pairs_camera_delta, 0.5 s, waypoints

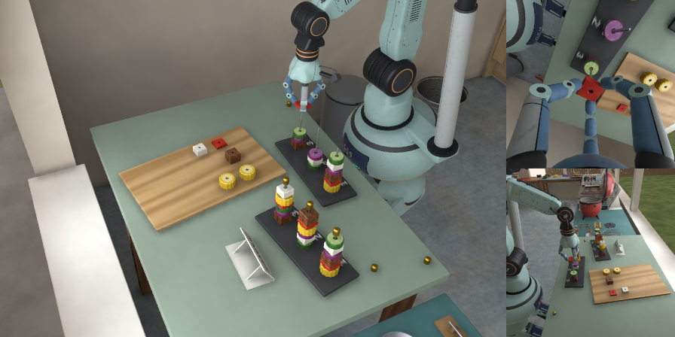R 140 -185 1481, -1 72 69, -90 29 -31, 34, tips 0 -24 145, 23 12 146, -23 13 146. Base. Camera 1054, 2 -73 -69

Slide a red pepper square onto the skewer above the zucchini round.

position x=-1 y=+20 z=+19 rotation rx=+0.0 ry=+0.0 rz=+0.0 grip=-15 thumb thumb_x=+0 thumb_y=+6 thumb_z=-2 index index_x=-12 index_y=-6 index_z=-5 middle middle_x=+12 middle_y=-5 middle_z=-4 | base forward=+0 left=+0 turn_left=+0.0
